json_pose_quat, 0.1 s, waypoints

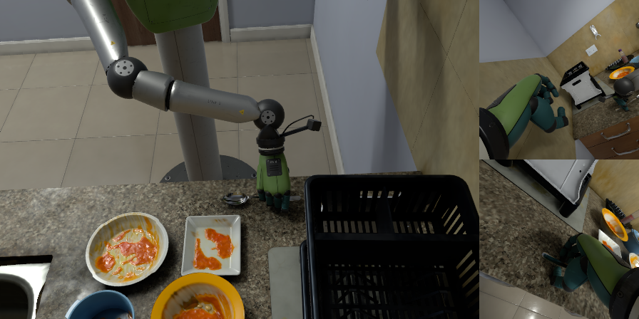R 656 81 856, 1 6 -100, 95 -31 -1, 13, tips 17 27 107, 17 67 107, 6 44 75, -10 40 66, -21 39 60. L 431 326 1218, 59 -22 -78, -74 23 -63, 13, tips 18 -27 107, 17 -67 108, 6 -43 74, -10 -40 66, -21 -39 60. Camera 1221 -175 1753, -62 17 -76, 33 94 -6
{"right": {"position": [0.656, 0.081, 0.856], "rotation": [0.020, -0.808, -0.588, -0.021], "gripper": 0.013, "thumb": [0.017, 0.027, 0.107], "index": [0.017, 0.067, 0.107], "middle": [0.006, 0.044, 0.075], "ring": [-0.010, 0.040, 0.066], "little": [-0.021, 0.039, 0.060]}, "left": {"position": [0.431, 0.326, 1.218], "rotation": [0.182, -0.555, 0.762, -0.280], "gripper": 0.013, "thumb": [0.018, -0.027, 0.107], "index": [0.017, -0.067, 0.108], "middle": [0.006, -0.043, 0.074], "ring": [-0.010, -0.040, 0.066], "little": [-0.021, -0.039, 0.060]}}

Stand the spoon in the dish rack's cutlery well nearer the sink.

{"right": {"position": [0.656, 0.081, 0.855], "rotation": [0.023, -0.808, -0.588, -0.020]}, "left": {"position": [0.431, 0.325, 1.217], "gripper": 0.012, "index": [0.018, -0.067, 0.108], "middle": [0.006, -0.044, 0.074]}}
